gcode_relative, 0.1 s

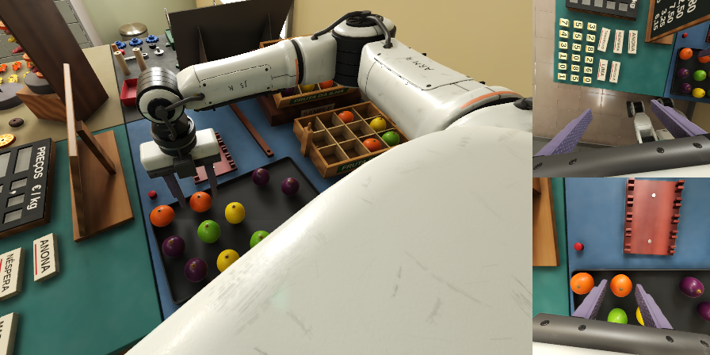R 458 -144 47, 0 0 -100, -38 -93 0, 61. L 364 249 279, 0 0 -100, 0 -100 0, 128. Base. Head -42 52. Camera 126 -50 513, 46 -41 -79, -67 -74 0

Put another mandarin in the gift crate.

T1 G91 G1 X0.1 Y0.2 Z-3.2 A0.0 B0.1 C0.5 S58.0
